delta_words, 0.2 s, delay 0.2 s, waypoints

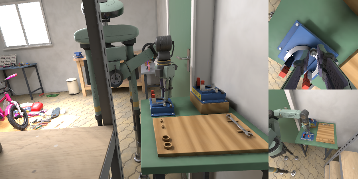R 131 282 750, 0 100 0, 60 -1 -80, 18. Base. Camera 1177, -3 31 95, 100 9 0

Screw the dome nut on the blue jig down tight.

R left 1 ccw 1 close 18 B500500500
